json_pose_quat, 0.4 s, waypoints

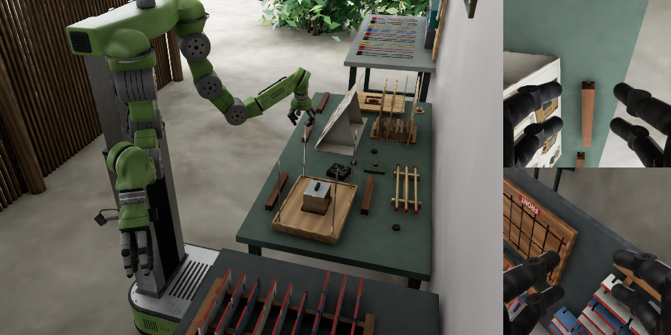R 328 -673 347, 27 -50 -82, -38 73 -57, 46, tips 18 -31 146, 18 31 147, -18 31 147, -18 -31 147. L 426 515 170, -2 32 -95, -100 -5 0, 45, tips 19 31 147, 18 -31 147, -18 -31 147, -18 31 147. Base. Camera 848 -1277 1085, -30 79 -54, 94 33 -4
{"right": {"position": [0.328, -0.673, 0.347], "rotation": [0.073, -0.229, 0.927, -0.287], "gripper": 0.046, "thumb": [0.018, -0.031, 0.146], "index": [0.018, 0.031, 0.147], "middle": [-0.018, 0.031, 0.147], "ring": [-0.018, -0.031, 0.147]}, "left": {"position": [0.426, 0.515, 0.170], "rotation": [0.109, -0.716, 0.679, 0.118], "gripper": 0.045, "thumb": [0.019, 0.031, 0.147], "index": [0.018, -0.031, 0.147], "middle": [-0.018, -0.031, 0.147], "ring": [-0.018, 0.031, 0.147]}, "base": [0.000, 0.000, 0.000]}

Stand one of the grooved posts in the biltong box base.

{"right": {"position": [0.328, -0.662, 0.354], "rotation": [0.072, -0.230, 0.926, -0.292]}, "left": {"position": [0.425, 0.525, 0.165], "rotation": [0.105, -0.717, 0.680, 0.115], "ring": [-0.018, 0.030, 0.146]}, "base": [-0.006, 0.092, 0.003]}
